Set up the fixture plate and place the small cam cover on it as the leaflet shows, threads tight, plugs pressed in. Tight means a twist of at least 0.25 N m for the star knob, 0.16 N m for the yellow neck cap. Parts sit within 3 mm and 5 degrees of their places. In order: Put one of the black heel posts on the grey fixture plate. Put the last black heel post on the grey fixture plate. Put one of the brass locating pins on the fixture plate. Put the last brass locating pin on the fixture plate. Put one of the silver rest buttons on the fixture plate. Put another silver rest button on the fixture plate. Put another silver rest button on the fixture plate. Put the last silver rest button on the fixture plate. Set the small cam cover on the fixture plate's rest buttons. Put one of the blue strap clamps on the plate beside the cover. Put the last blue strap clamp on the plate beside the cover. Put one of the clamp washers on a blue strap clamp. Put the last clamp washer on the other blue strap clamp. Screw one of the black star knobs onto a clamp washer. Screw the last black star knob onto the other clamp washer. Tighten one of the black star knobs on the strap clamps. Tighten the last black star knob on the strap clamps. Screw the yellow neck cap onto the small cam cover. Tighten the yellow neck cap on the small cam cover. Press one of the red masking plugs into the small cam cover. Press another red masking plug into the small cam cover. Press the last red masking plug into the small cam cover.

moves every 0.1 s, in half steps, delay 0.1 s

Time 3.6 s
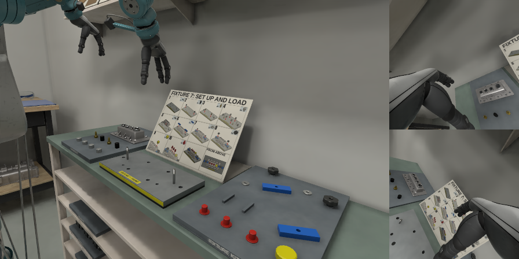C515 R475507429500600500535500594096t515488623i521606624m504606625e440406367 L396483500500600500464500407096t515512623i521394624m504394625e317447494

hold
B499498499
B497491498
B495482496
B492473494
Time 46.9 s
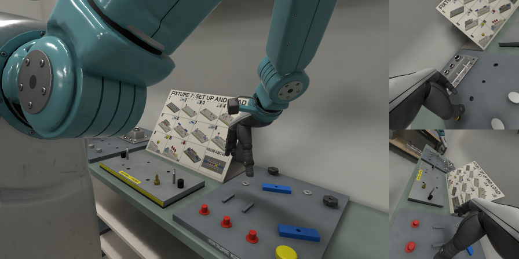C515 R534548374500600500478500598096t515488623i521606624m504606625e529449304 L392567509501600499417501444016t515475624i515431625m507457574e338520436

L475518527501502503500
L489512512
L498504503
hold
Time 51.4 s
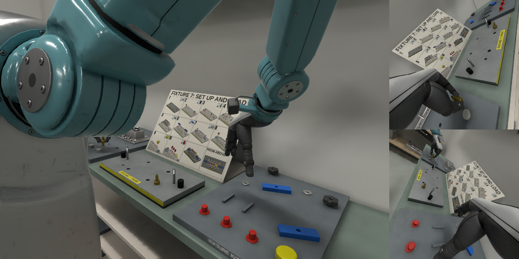C515 R534548374500600500478500598096t515488623i521606624m504606625e529449304 L419568463500600501403500475005t515468624i516441625m507455564e329519429

L574502423498516499500
L576504424500516500500
L573508429500516500500
L568512433498514499500
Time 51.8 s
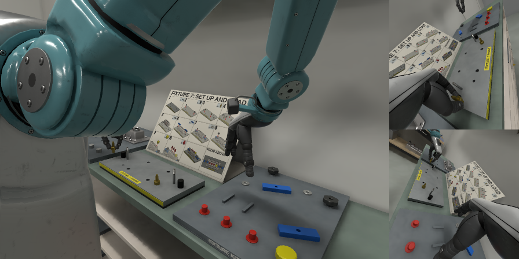C515 R534548374500600500478500598096t515488623i521606624m504606625e529449304 L435569446500600500401500486005t515468624i516441625m507455564e338523435

L553512448499512497500
L534514464501508498500
L518512480500504500500
hold
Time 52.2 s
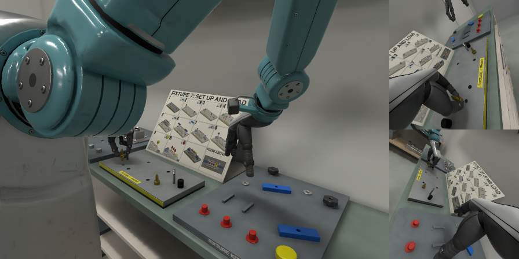C515 R534548374500600500478500598096t515488623i521606624m504606625e529449304 L445572436500600500400500494005t515468624i516441625m507455564e349529438

hold
hold
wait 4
L501502498
L501506498
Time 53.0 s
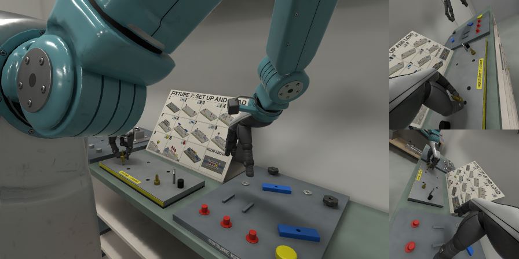C515 R534548374500600500478500598096t515488623i521606624m504606625e529449304 L446572436500600500400500494005t515468624i516441625m507455564e349530438

L502510497
L501512498
L500512500
L500510500
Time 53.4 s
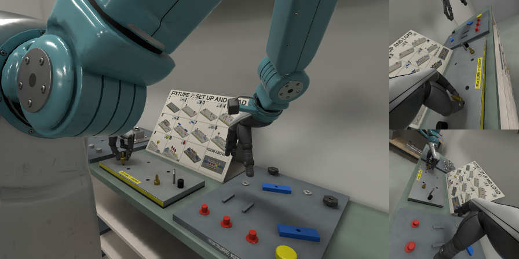C515 R534548374500600500478500598096t515488623i521606624m504606625e529449304 L446574435500600500400500494005t515468624i516441625m507455564e350531438

L500510500
L500512500
L500512500
L500512500
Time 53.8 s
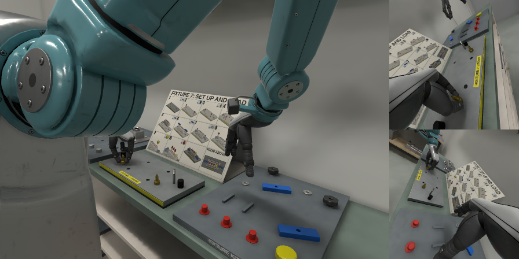C515 R534548374500600500478500598096t515488623i521606624m504606625e529449304 L446577435500600500400500494005t515468624i516441625m507455564e350532437

L500510500
hold
Lt502487496m500500499
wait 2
Lt501492498i501508498
L500502500500498500500t500499500i500501500
Lt500501500i500499500
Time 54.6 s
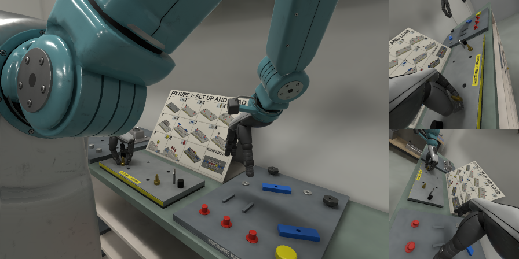C515 R534548374500600500478500598096t515488623i521606624m504606625e529449304 L446578435500600500400500494005t515468624i516441626m507455563e350532437

L500502500500498500500t500501500i500499500
Lt500502500i500498500
L500500500t500502500i499497500
L500490500t500507500i499491500m500501503
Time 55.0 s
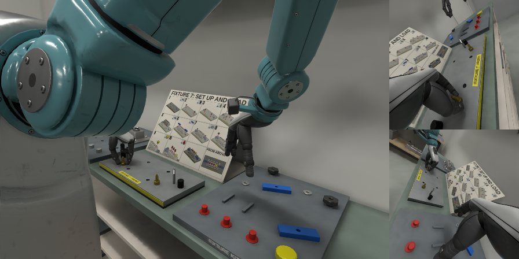C515 R534548374500600500478500598096t515488623i521606624m504606625e529449304 L446578435501600500400501493008t515470625i516439626m507455563e349532437

L499476502500498500500t501510500i500488500m500501507
L491456508500492500500t500506500i500492500m499500505
L478444518500484500500t500501500i500497500m499500506
L457448538500478500500t500499500m500500505
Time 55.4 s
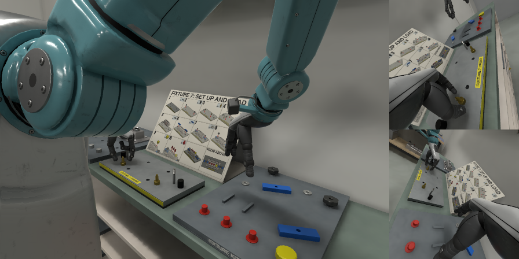C515 R534548374500600500478500598096t515488623i521606624m504606625e529449304 L445571436501600500401501489022t515479625i515428626m506456569e347529437

L438462556500474500500i500501500m500501504
L425482565500472500500m500500502e431458476
L422498568500472500500m500500501
L422510568499472502500
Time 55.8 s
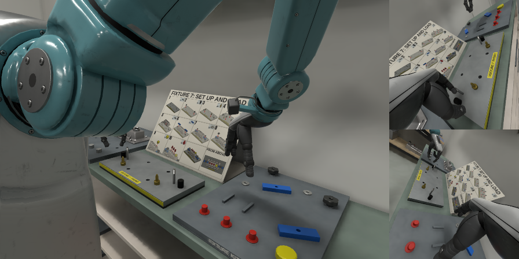C515 R534548374500600500478500598096t515488623i521606624m504606625e529449304 L433565447501600500404501472020t515478625i515428626m506457573e337522434

L424520567499472502500
L430528561500474500500
L441532551502478501500
L459530534502484501500
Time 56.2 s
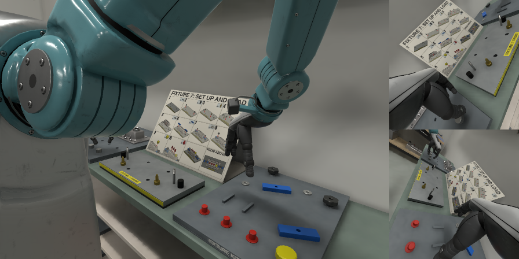C515 R534548374500600500478500598096t515488623i521606624m504606625e529449304 L417568461501600499412500453020t515478625i515429626m506457574e326518428

L477524519500490500500
L491514508500494500500
hold
hold
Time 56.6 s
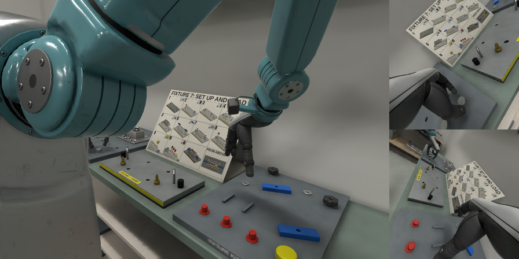C515 R534548374500600500478500598096t515488623i521606624m504606625e529449304 L411573466500600500416500445020t515478625i515429626m506457574e324517426

hold
hold
L502510501
L503518502
L502522501
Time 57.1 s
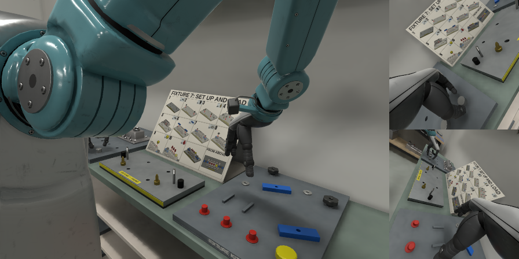C515 R534548374500600500478500598096t515488623i521606624m504606625e529449304 L411574466500600500416500445020t515478625i515429626m506457574e324517426

L503520499
L501514498
hold
hold
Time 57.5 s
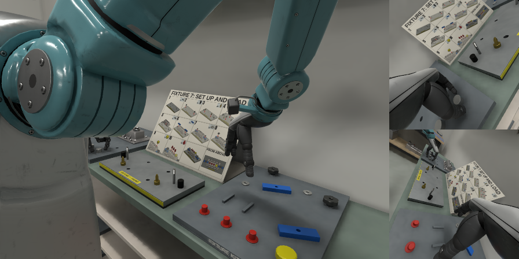C515 R534548374500600500478500598096t515488623i521606624m504606625e529449304 L411578466500600500416500445020t515478625i515429626m506457574e325519426

hold
Lt500494500i500506500
hold
Lt500495500i500506500
Lt500495500i500506500
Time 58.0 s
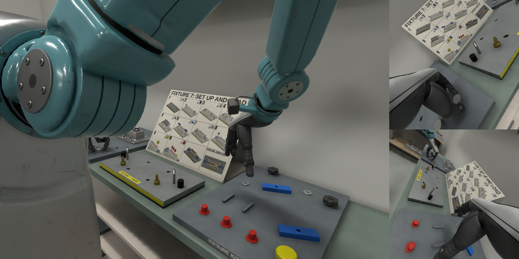C515 R534548374500600500478500598096t515488623i521606624m504606625e529449304 L411578466500600500416500445013t515473625i515433626m507457574e325519426

Lt500495500i500506500
Lt500495500i501507500
Lt500497499i501505499
Lt501492497i502510496m500500498
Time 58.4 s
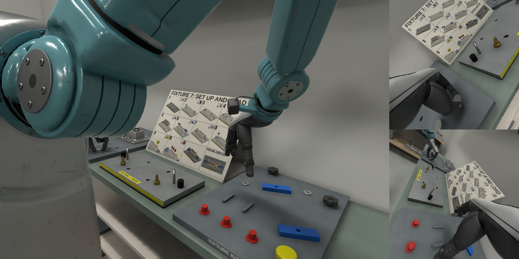C515 R534548374500600500478500598096t515488623i521606624m504606625e529449304 L411578466500600500416500445008t515470625i515437627m507457574e325519426

Lt501487496i502514495m500500497
Lt501486496m500500497
L500490500m500500497
L500476500m500500497
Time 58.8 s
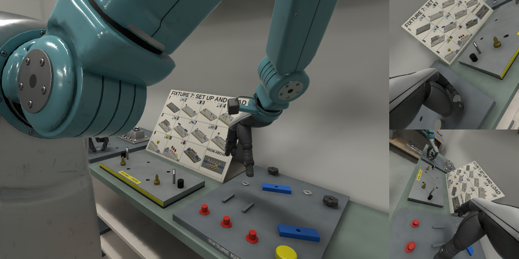C515 R534548374500600500478500598096t515488623i521606624m504606625e529449304 L411578466500600500416500445007t515470624i516438626m507457570e325519426

L508460493m500500497
L525450480
L547452462m500500497
L569460445
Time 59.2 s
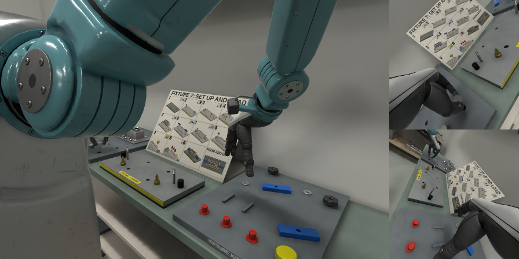C515 R534548374500600500478500598096t515488623i521606624m504606625e529449304 L417568462500600500416500445007t515470624i516439626m507456567e326518428

L583472437m500500497
L588480435e573528542
L588486435
L590490436m500499499
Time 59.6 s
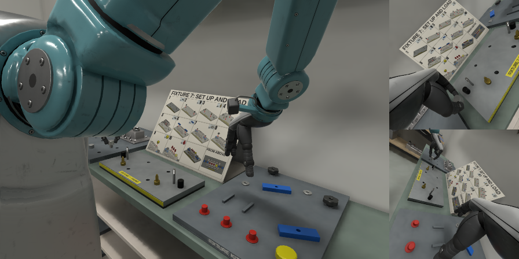C515 R534548374500600500478500598096t515488623i521606624m504606625e529449304 L432564450500600500416500445007t515470624i515439626m507456564e337523434

L590496436
L591498439
L593502443
L595506444e615518509
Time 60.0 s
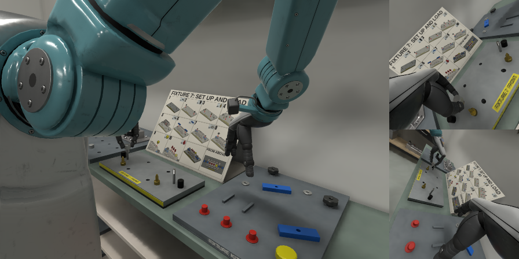C515 R534548374500600500478500598096t515488623i521606624m504606625e529449304 L455563435500600500416500445008t515470624i515439626m507455563e365532441

L595510447
L599514453
L596520465
L590526480
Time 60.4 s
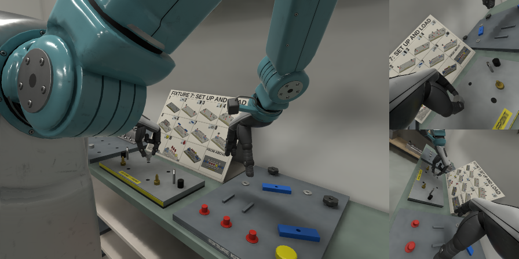C515 R534548374500600500478500598096t515488623i521606624m504606625e529449304 L473566425500600500416500445008t515470624i515439626m507455563e384534440

L572528495
L547524506
L524516511
L507508508
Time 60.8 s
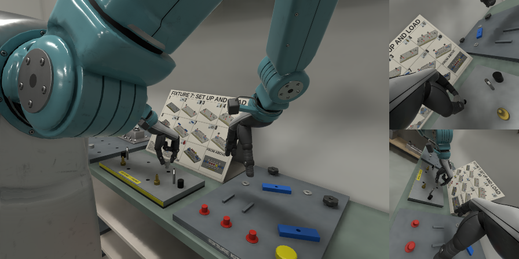C515 R534548374500600500478500598096t515488623i521606624m504606625e529449304 L487571425500600500416500445008t515470624i515439626m507455563e398537436

L501502503
hold
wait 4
L500502500
L502508501
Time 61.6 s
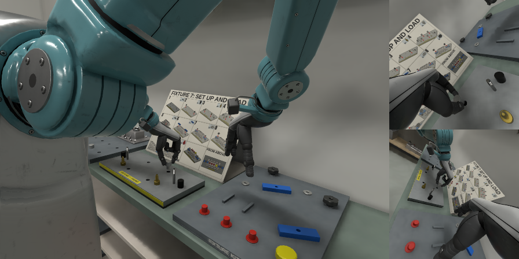C515 R534548374500600500478500598096t515488623i521606624m504606625e529449304 L487572425500600500416500445008t515470624i515439626m507455563e398537436

L502510501
L500510500
L500510500
L500512500t503487496i502512496m500499499e499498502
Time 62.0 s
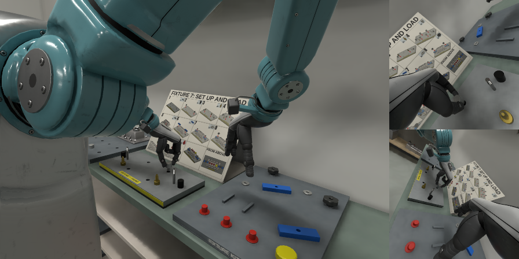C515 R534548374500600500478500598096t515488623i521606624m504606625e529449304 L487574425500600500416500445008t515470624i515439626m507455563e398538435

L500512500
L500510500
L500510500
L500510500
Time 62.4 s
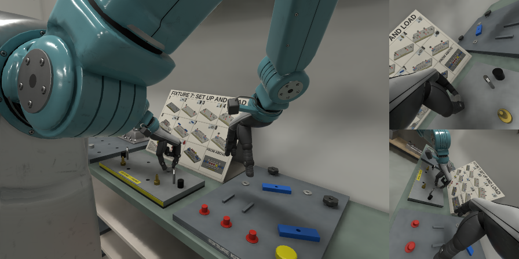C515 R534548374500600500478500598096t515488623i521606624m504606625e529449304 L487576425500600500416500445008t517470624i516438626m507455563e397538435

L500508500
L500504500
hold
Lt500487496
